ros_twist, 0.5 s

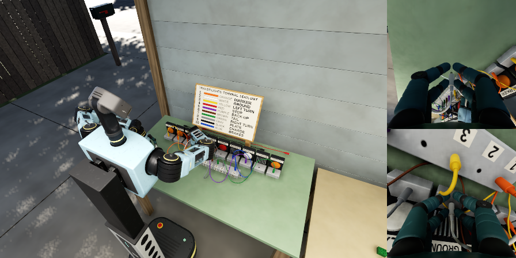R 587 -45 58, 30 11 -95, -41 91 -2, 4, tips 19 -10 131, 19 10 131, -19 11 131, -19 -11 131. L 369 181 147, 18 -27 -95, 90 43 5, 3, tips 19 10 131, 19 -9 131, -19 -11 132, -19 11 131. Base. Camera -294 -617 1154, 62 42 -66, 49 -87 -9

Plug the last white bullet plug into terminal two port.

right_twist: {linear: {x: -0.001, y: 0.000, z: -0.015}, angular: {x: 0.00, y: 0.00, z: 0.00}}
right_gripper: {position: 0.004}
right_thumb: {thumb_x: 0.000, thumb_y: 0.000, thumb_z: 0.000}
right_index: {index_x: 0.000, index_y: 0.000, index_z: 0.000}
right_middle: {middle_x: 0.000, middle_y: 0.000, middle_z: -0.002}
right_ring: {ring_x: 0.000, ring_y: 0.002, ring_z: -0.002}
left_twist: {linear: {x: -0.001, y: 0.000, z: 0.000}, angular: {x: 0.00, y: 0.00, z: 0.00}}
left_gripper: {position: 0.003}
left_thumb: {thumb_x: 0.000, thumb_y: 0.000, thumb_z: 0.000}
left_index: {index_x: 0.000, index_y: 0.000, index_z: 0.000}
left_middle: {middle_x: 0.000, middle_y: 0.000, middle_z: -0.002}
left_ring: {ring_x: 0.000, ring_y: -0.002, ring_z: -0.002}
cmd_vel: {linear: {x: 0.000, y: 0.000}, angular: {z: 0.000}}
